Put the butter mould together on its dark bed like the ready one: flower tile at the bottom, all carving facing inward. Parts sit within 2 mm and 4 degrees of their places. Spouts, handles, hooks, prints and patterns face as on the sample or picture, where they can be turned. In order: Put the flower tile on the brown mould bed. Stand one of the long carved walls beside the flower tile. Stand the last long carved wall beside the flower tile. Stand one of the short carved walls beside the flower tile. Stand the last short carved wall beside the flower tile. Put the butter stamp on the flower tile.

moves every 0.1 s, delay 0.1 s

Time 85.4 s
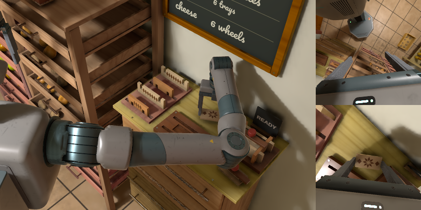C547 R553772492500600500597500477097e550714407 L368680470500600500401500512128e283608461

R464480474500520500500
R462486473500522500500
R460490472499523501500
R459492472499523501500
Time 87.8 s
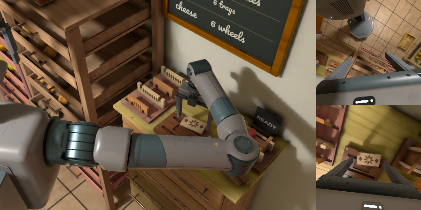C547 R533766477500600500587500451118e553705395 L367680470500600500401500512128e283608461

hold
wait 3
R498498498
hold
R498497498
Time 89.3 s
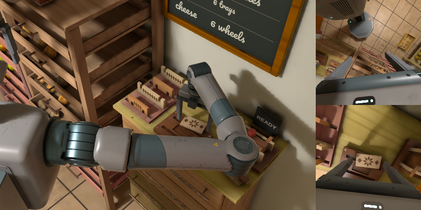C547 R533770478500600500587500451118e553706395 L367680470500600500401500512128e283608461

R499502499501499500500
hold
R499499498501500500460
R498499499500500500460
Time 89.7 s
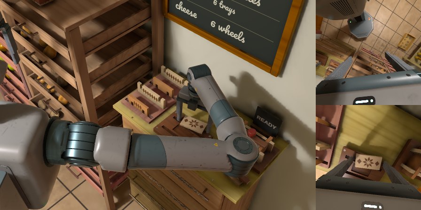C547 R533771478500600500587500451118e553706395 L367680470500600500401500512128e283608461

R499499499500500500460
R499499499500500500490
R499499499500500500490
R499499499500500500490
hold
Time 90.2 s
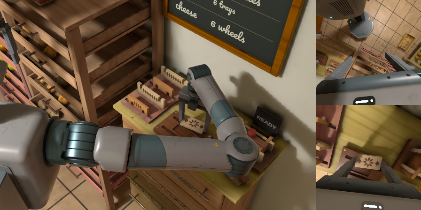C547 R533771478500600500587500451097e553706395 L367680470500600500401500512128e283608461

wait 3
R497491498500501500500
R495484496500504500500
R488478492500509500500
R481479486500515500500
R475483482500518500500
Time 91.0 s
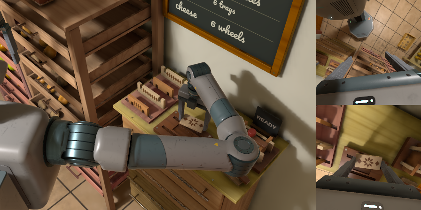C547 R532768477500600500585500448097e553705395 L367680470500600500401500512128e283608461

R473489481500519500500
R477498484499514501500
R484505488
R491510493
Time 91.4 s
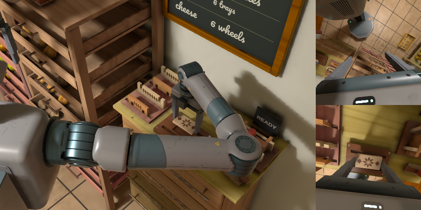C547 R524764472500600501574500432097e554701392 L367680470500600500401500512128e283608461

R496510497
R498507499
hold
hold
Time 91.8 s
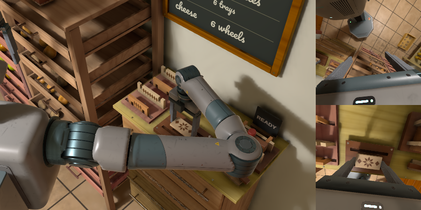C547 R522767470499600499572500430097e554701392 L367680470500600500401500512128e283608461

hold
hold
R499503499
R499508499
R498510499
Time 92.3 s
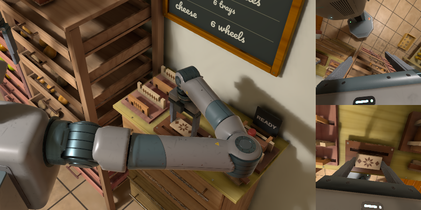C547 R522768470499600500572500430097e554701392 L367680470500600500401500512128e283608461

R498509499
R499506499
R499505499
R499504499
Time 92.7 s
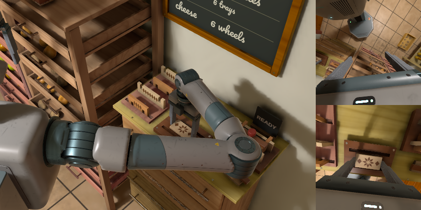C547 R522771470499600499572500431097e554702392 L367680470500600500401500512128e283608461

R499504499
hold
hold
hold
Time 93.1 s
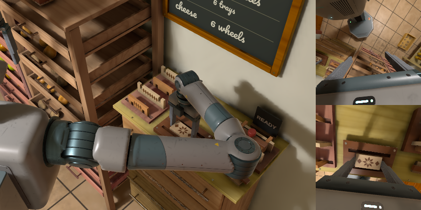C547 R522773470499600500572500430097e554703392 L367680470500600500401500512128e283608461

R499500499500500500517
hold
hold
hold
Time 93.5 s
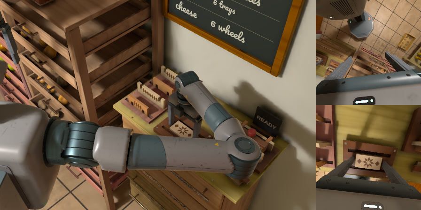C547 R522773470499600500572500431114e554703392 L367680470500600500401500512128e283608461

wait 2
R499490500
R499482504500501500482
R497477517500505500500
R496478532500511500461
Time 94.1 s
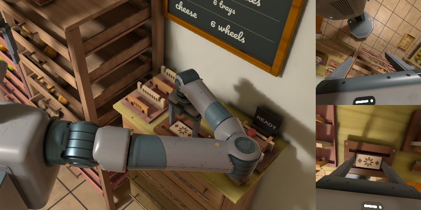C547 R522770471499600499572500430096e554703392 L367680470500600500401500512128e283608461

R494481550500524500500
R493483562500537499471
R491485569500547499500e476535575
R490487571500552499497e478511574
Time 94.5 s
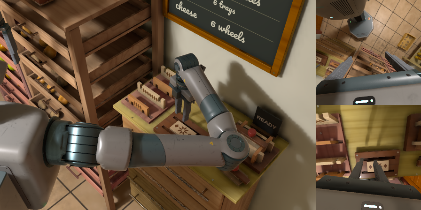C547 R521764487498600500549500413039e550716407 L367680470500600500401500512128e283608461

R491487571500554499500e482489568
R492487571500555498500e482476566
R493487571501555498500e481470563
R493488571501554498500e475475563
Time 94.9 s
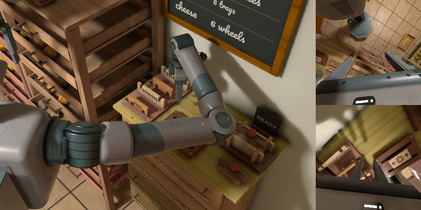C547 R518761510499600499491499400036e543717430 L367680470500600500401500512128e283608461

R493490569501550498500e469484561
R493492565501544499500
R494496557501532499500
R495499547501520499500
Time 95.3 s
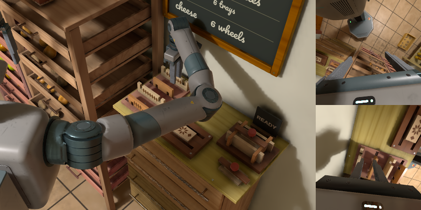C547 R516758533499600499440499420036e534710450 L367680470500600500401500512128e283607461

R496503532
R498506519
R499505509
hold
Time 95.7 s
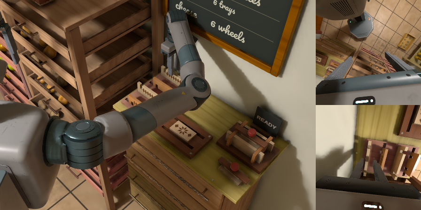C547 R515759544500600499431499428036e526709461 L367680470500600500401500512128e283607461

hold
hold
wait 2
R500507499
R500515499500501500500
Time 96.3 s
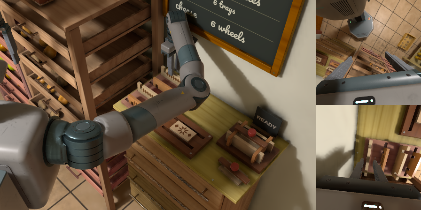C547 R515760545500600500431500428036e526709462 L367680470500600500401500512128e283607461

R500523499
R500524499
R500521499
R499515499
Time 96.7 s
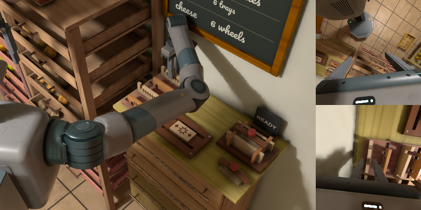C547 R515766545500600500430500428036e525712461 L367680470500600500401500512128e283607461

hold
hold
R499500499
R499499499501500500464
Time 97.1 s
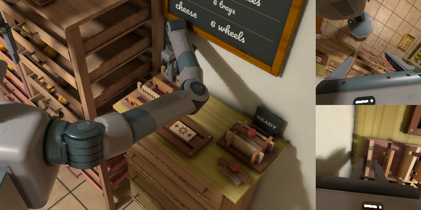C547 R515770545500600500430500428036e525714461 L367680470500600500401500512128e283607461

hold
hold
hold
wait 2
R499491499
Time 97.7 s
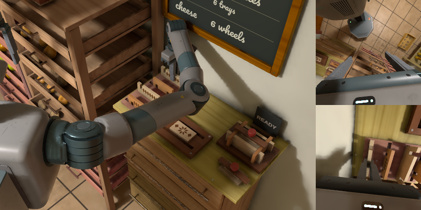C547 R515770545500600501430500428011e525714460 L367680470500600500401500512128e283607461

R499482498
R499469493500496500500
R500460485500490500500
R500456472500477499500e520476484
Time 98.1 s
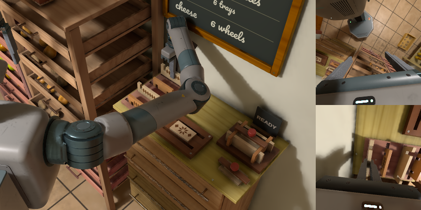C547 R515763543500600501433500426011e527711460 L367680470500600500401500512128e283607461

R501459459499463499500e529469472
R501468450499451499500e533467465
R500476448498444500500
R500483448498441501500
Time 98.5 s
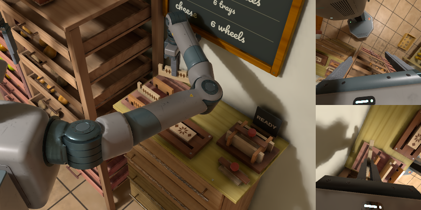C547 R516752532502600501466501406011e534704452 L367680470500600500401500512128e283607461

R499487449499440500500
R500489448499440500500
R500490448499440500500
R500490448499440500500
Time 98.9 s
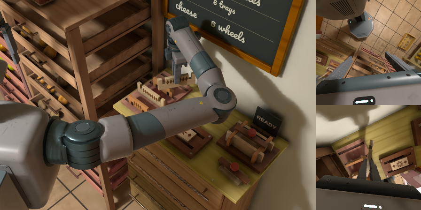C547 R516748515502600501532501405011e543699439 L367680470500600500401500512128e283607461

R500490448500439500500
R499490448500439500500
R499490448500440500500
R499491448499440500500
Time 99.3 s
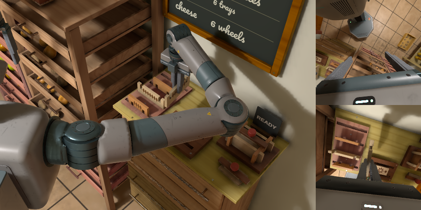C547 R516745499501600502585500447011e549697424 L367680470500600500401500512128e283607461

R499492449500440500500
R499495449500440500500
R499499448500440501500
R499509448500442501500
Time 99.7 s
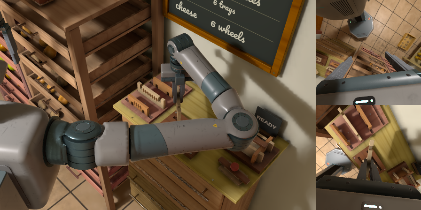C547 R516743482500600504599499512011e553693408 L367680470500600500401500512128e283608461

R499519449499446501500
R499530458499458500500
R499535469500470500500
R499533483500483500500
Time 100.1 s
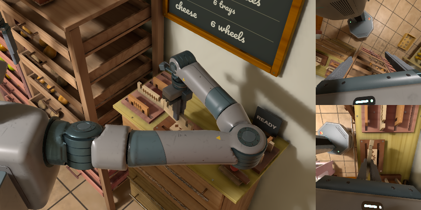C547 R516750467498600503577500564011e555689391 L367680470500600500401500512128e283608461

R499528491
R499520497
R499515498
hold
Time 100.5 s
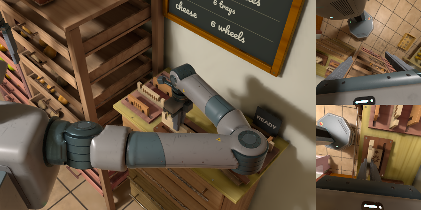C547 R516759464498600502570500572011e555688386 L367680470500600500401500512128e283608461

hold
hold
hold
R499505499
R499511499
